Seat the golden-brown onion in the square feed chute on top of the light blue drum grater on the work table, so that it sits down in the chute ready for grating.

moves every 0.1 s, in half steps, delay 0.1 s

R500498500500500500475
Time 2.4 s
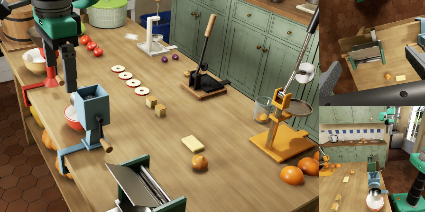C533 R453584403501600500447500585110e398508379

R509508506
R521524517500500498500
R538544529503500495500
R552560541506500493500
R561568547506502491500
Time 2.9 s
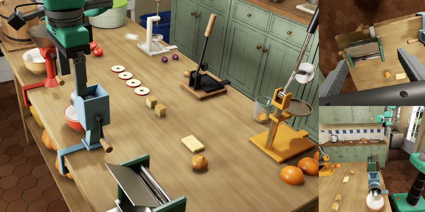C533 R459592407503600502447500585085e402511382

R567568555507502487500
R567568555508502485500
R569568555509500486500
R571564557510500484500
R571566556510502482500
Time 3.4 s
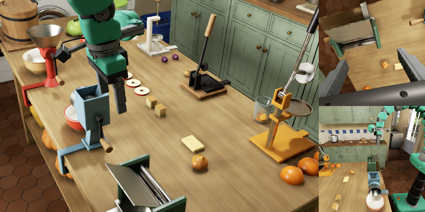C533 R478611422512599507448500585085e417522392

R573564556510502482500
R571564556510502482500
R569566555510502482500
R569566555512502482500
R569568555512502482500
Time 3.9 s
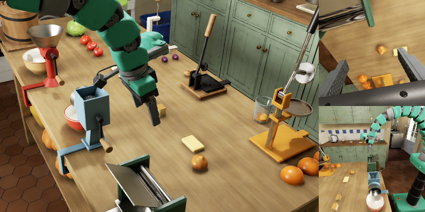C533 R498629436526596514450501586085e431537402

R569566555510500482500
R570568553510500482500
R568570551510502484500
R564576550510502484500
R561576547510502484500
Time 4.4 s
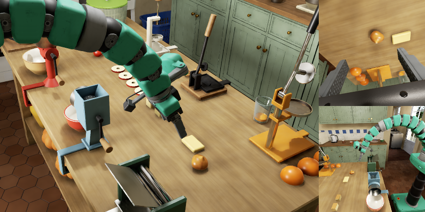C533 R518651452539590521451500587085e447562413

R558578544508500485500
R553586539507500487500
R548586534
R535588527504500493500
R524576520
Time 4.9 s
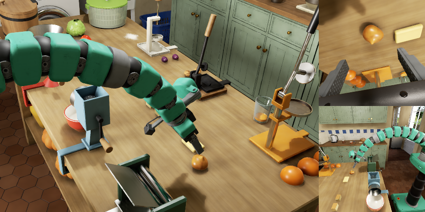C533 R531672462545586525452500588085e455582419

R514558511
R506536501
hold
hold
hold
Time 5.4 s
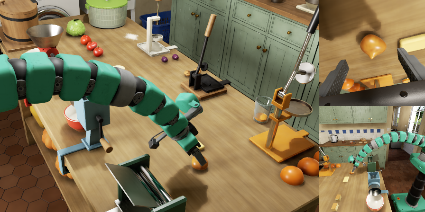C533 R534683464547585525452500588085e459596422

hold
hold
R498496500
R498494500
hold
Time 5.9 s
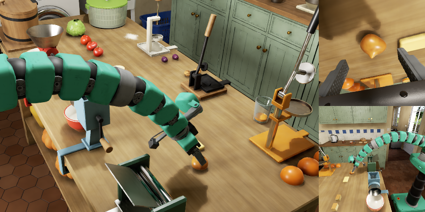C533 R534683464547585526452500588085e459596422

hold
hold
R507514506
R516534512
R523546518
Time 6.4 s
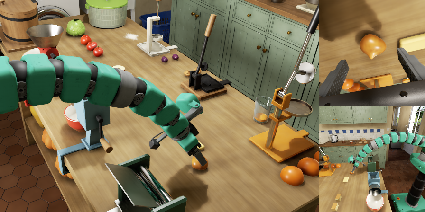C533 R536686465547585525452500588085e460600423

R523548516
R522536513502502499500
R513530507
R507510506
R500504502
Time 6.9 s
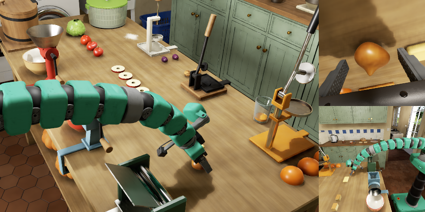C533 R541695468546585525453500588085e463613424

hold
R498496500500500498460
R498498500500500500460
R498498500500500500460
R499498498500500500460
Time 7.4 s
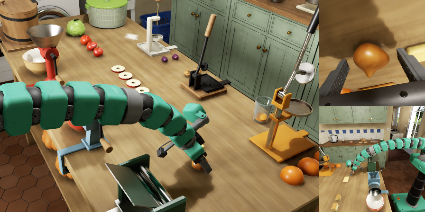C533 R541696468547585526452500588067e463614424

R499496498500498500460
R499496498500500500490
R498496500500500500490
R498496500500500500490
hold
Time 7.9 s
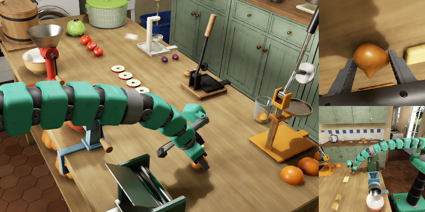C533 R541696468547585526452500588056e463614424

R498496500
hold
hold
hold
R498478500
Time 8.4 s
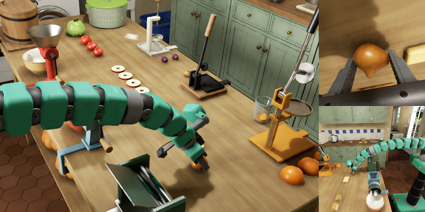C533 R541696468547585526452500588056e463614424

R496454501
R489426502500496500500
R483408504500492500500
R474396506500488502500
R463394508497482503500
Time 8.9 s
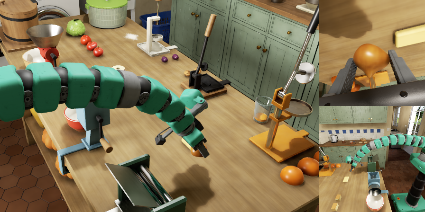C533 R538680469546584528449500586056e461601424

R450398511497478503500
R443400517500474502500
R432410517499470504500
R426412520499468504500
R415422523497468503500
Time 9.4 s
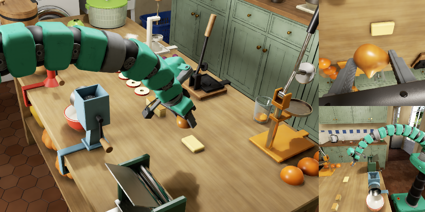C533 R523655473538585536430501572056e453576420

R412428525497466503500
R406436525497466503500
R401444526499466504500
R395452527499466504500
R393462527497466503500
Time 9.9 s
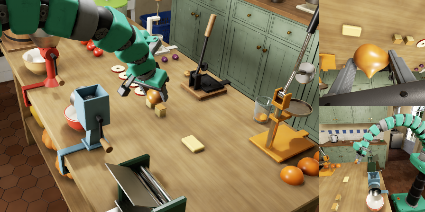C533 R498639480525586545412501547056e439556420

R391468528497468503500
R389478526497470503500
R389484528497472503500
R387492527497474503500
R394502525500480502500
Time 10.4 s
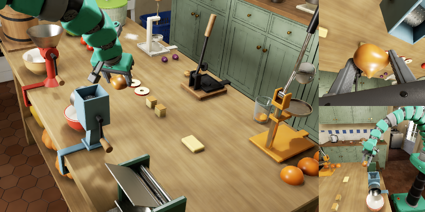C533 R469633488512587548402501522056e425545421

R404508523500484502500
R422508517
R450506513
R472506504
hold
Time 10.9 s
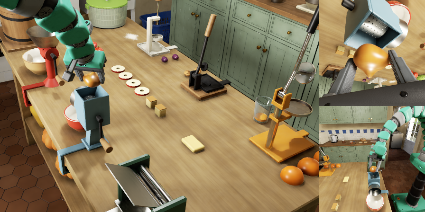C533 R450636493507587549401501513056e413542425

hold
R500496500
hold
hold
R498510501
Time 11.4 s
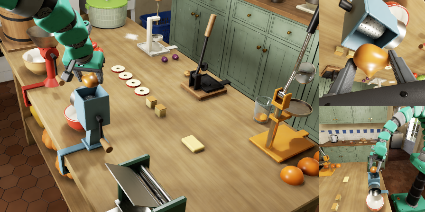C533 R449636493507587549401500513056e413542425

R495522503
R497530503500498500500
R498532501
R498530500
R498524500
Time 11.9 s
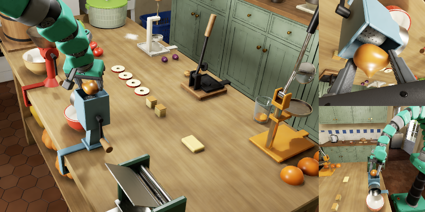C533 R449644494506587548401500512056e415546427

R498516500
R500512500
hold
hold
R498498500
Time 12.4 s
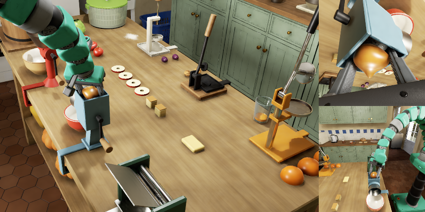C533 R449648494506587549401500512056e417550427

R498498500
hold
hold
R500496498500500500510
R500496500500500500505
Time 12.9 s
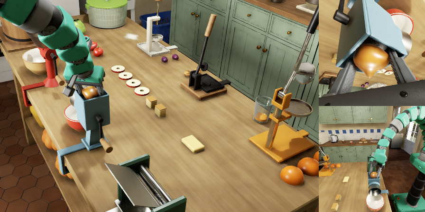C533 R449648494506587549401500512056e417550427

R498496500
R498498500
hold
hold
R499490498
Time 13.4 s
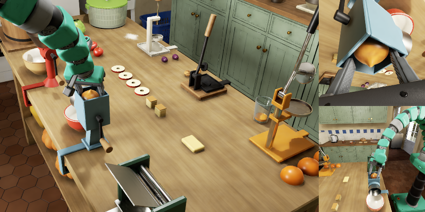C533 R449648494506587549401500512061e417550427

R499476496
R497458493500500500540
R498444489500500500540
R498432483500500500540
R499426479500500502529
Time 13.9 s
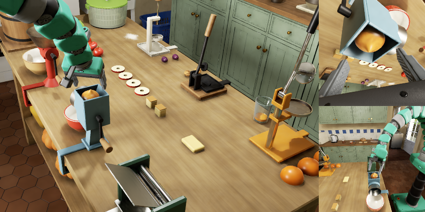C533 R448639492506587549401500512097e414545425

R497424479
R497426477
R497438479500500500500
R498454483e480474487
R498470489e487484495
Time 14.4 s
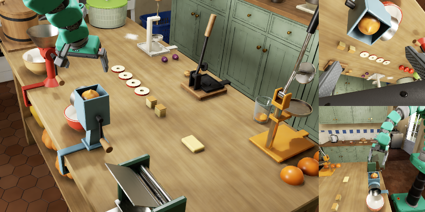C533 R448621486506587549401500512110e408533417

hold
hold
hold
hold
hold
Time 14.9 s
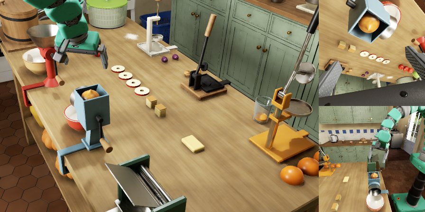C533 R448618486506587549401500512110e407531416

hold
hold
hold
hold
hold
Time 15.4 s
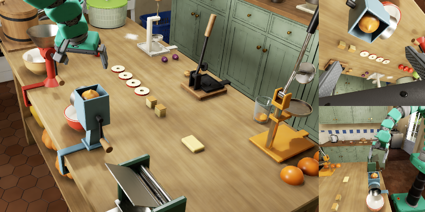C533 R448618486506587549401500512110e407531416

done
